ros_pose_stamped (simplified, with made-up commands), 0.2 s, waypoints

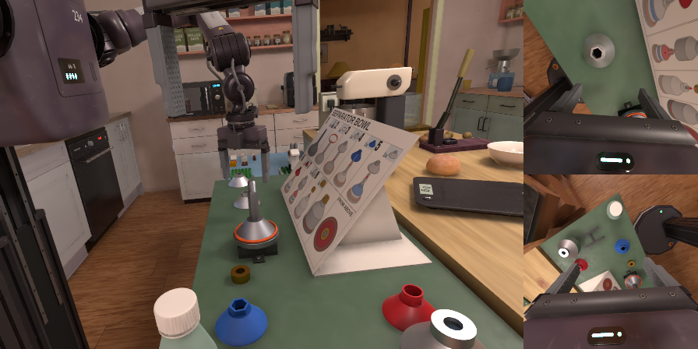R 408 -333 1159, 0 0 -100, -91 42 0, 110. L 415 107 943, 0 0 -100, 88 -48 0, 97. Base. Camera 410 -598 1179, 6 95 -32, 99 -9 -7
right_pose: {position: {x: 0.4080, y: -0.3333, z: 1.1587}, orientation: {x: 0.537, y: -0.843, z: -0.002, w: 0.001}}
right_gripper: {position: 0.1100}
left_pose: {position: {x: 0.4152, y: 0.1065, z: 0.9432}, orientation: {x: 0.861, y: 0.509, z: -0.003, w: 0.001}}
left_gripper: {position: 0.0969}
base: {forward: 0.0000, left: 0.0000, turn_left: 0.000}

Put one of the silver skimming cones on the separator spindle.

right_pose: {position: {x: 0.4081, y: -0.3330, z: 1.1589}, orientation: {x: 0.537, y: -0.843, z: -0.001, w: 0.001}}
left_pose: {position: {x: 0.4132, y: 0.1511, z: 0.9348}, orientation: {x: 0.887, y: 0.462, z: -0.002, w: 0.000}}
base: {forward: -0.0001, left: -0.0002, turn_left: 0.000}
